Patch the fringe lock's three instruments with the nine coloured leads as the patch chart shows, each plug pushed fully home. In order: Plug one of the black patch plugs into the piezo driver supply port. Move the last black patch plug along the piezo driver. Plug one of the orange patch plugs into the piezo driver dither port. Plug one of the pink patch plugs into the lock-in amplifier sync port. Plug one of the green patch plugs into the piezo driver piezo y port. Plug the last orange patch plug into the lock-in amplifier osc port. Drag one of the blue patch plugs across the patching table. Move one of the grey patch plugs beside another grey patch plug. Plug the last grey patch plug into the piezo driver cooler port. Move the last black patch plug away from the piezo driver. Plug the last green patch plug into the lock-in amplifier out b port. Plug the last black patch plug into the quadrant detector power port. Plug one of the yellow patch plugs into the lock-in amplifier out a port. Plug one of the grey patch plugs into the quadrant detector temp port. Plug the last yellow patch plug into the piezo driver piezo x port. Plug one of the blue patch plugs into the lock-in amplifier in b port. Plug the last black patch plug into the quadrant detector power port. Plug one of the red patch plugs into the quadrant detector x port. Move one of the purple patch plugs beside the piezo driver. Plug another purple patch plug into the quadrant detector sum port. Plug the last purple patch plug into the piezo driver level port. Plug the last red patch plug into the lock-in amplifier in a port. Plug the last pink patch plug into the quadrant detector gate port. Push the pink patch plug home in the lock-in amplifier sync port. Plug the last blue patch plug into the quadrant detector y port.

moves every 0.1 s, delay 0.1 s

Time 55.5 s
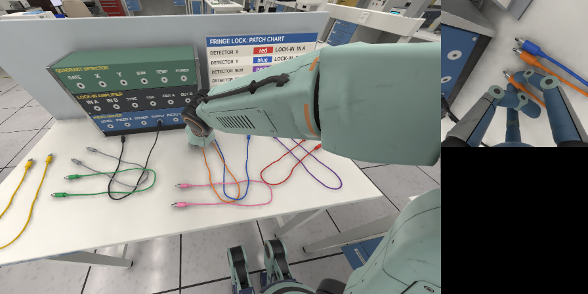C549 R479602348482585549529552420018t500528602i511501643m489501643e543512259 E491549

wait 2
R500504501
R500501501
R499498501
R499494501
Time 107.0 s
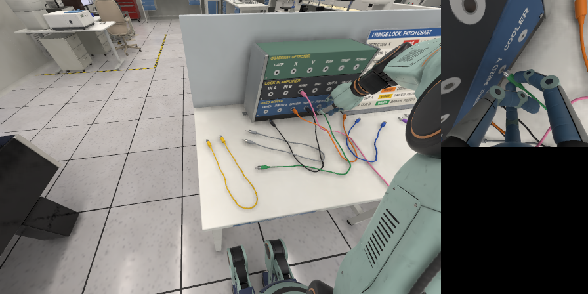C549 R606591381491587548516549414017t500529608i511502643m491499642e566521278 E491549

hold
hold
hold
hold
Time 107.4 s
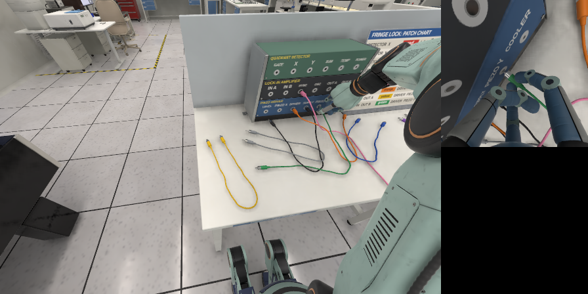C549 R606591381491587548516549414017t500529608i511503644m491500642e566521278 E491549

hold
hold
Ri485495492m515497492
Ri483494489m518497489
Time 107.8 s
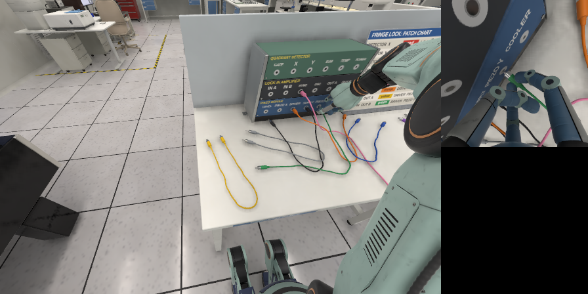C549 R606591381491587548516549414018t500529608i511503644m491500642e566521278 E491549

hold
hold
hold
hold
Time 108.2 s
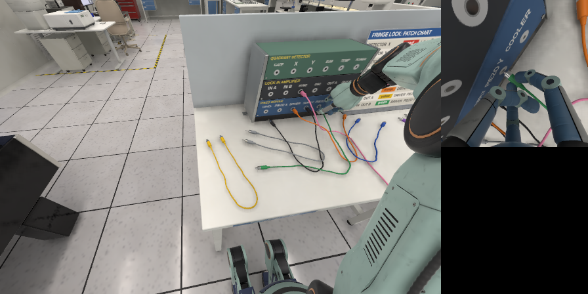C549 R606591381491587548516549414017t500529608i512503643m491500642e566521278 E491549

hold
hold
hold
R501498502
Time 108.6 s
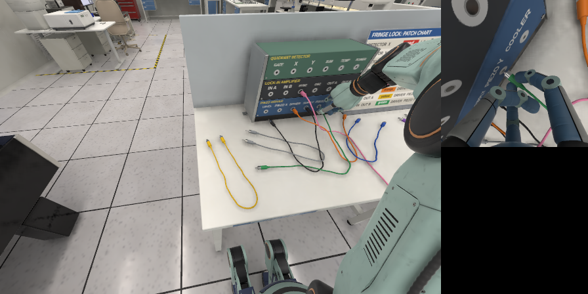C549 R606591381491587548516549414018t500529608i512503643m491500642e566521278 E491549

R501496503
R500497505
R499499508
R499500509
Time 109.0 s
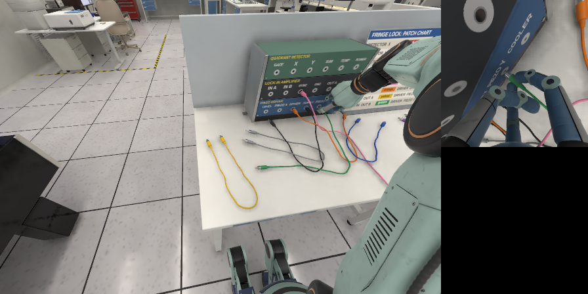C549 R606590382491587548516549414018t500529608i512504644m491502642e567521279 E491549

R499501509
R499501508
R499501508
hold
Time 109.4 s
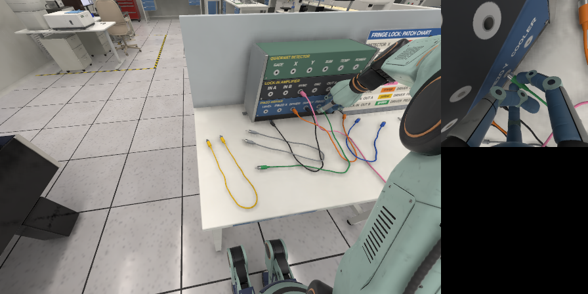C549 R606590383491587548516549414019t500529608i512506644m491505642e567522280 E491549

hold
hold
R499500502
R499499500
R498500504
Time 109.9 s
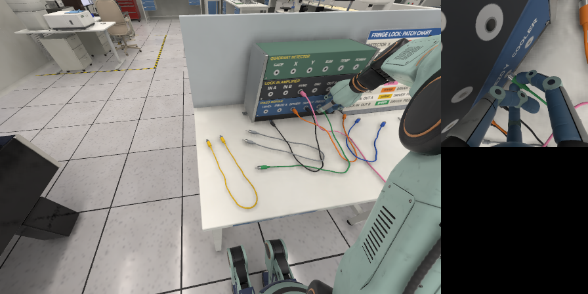C549 R606590383491587548516549414018t500529608i512504644m491504642e567522279 E491549

R498500508
R498500509
hold
hold
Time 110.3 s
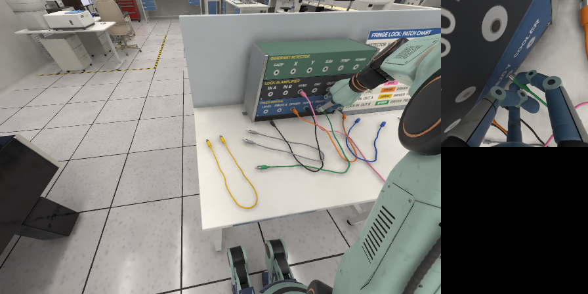C549 R605590384491587548516549414018t500529608i511505643m491504642e567522280 E491549

hold
hold
Ri499500498m501501497
Ri508504499m492504499
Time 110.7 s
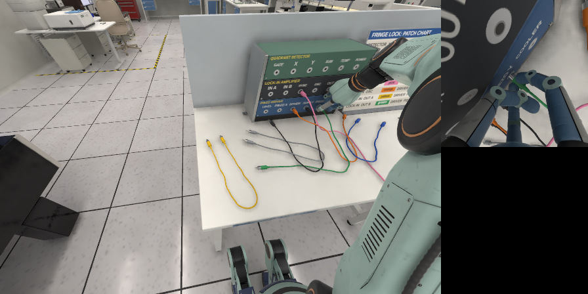C549 R605590384491587548516549414018t500529608i511504643m491504642e567522280 E491549

hold
Ri508504498m492504498
Ri505503500m494504501
Ri500501502m498502502
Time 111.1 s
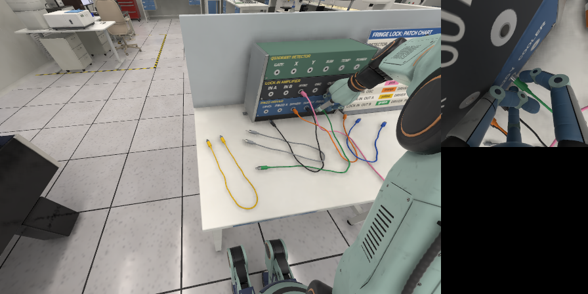C549 R605590385491587548516549415029t500529608i519508641m484508640e567523280 E491549

Ri495499503m503499503
Ri493498502m505498502
Ri496499502m504499502
Ri499500502m501500503
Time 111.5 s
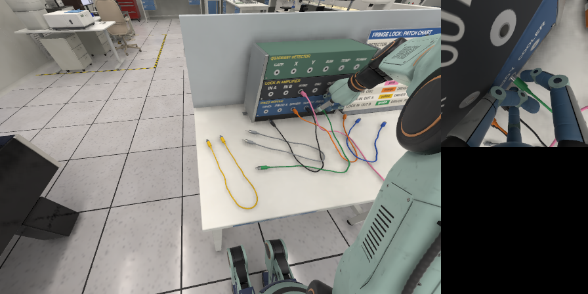C549 R605590385491587549516549415027t500529608i516508644m485508643e567523280 E491549

Ri499501503
Ri499501503
R500498500i499500501m500500501
R501491494
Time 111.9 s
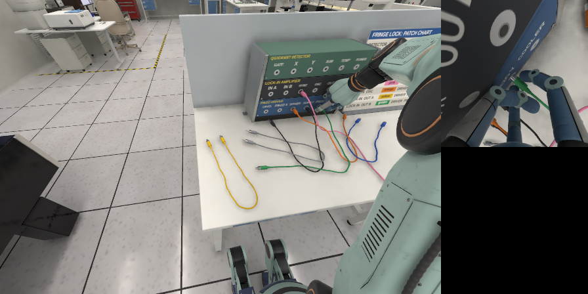C549 R605590385491587549516549415027t500529608i515509648m485508646e567523280 E491549

R502482486
R504475474i500499499
R505474466i500500499
R505478467
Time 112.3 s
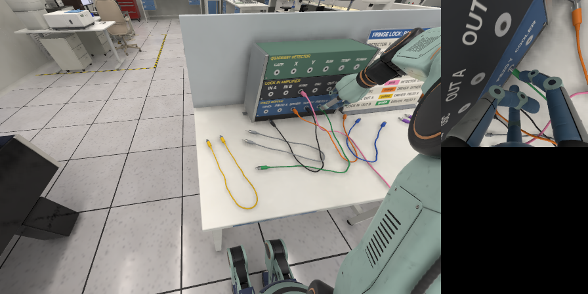C549 R607581377491587549516550415026t500529608i515508647m485508646e564517272 E491549

R504484474
R502492486
R501497495
hold
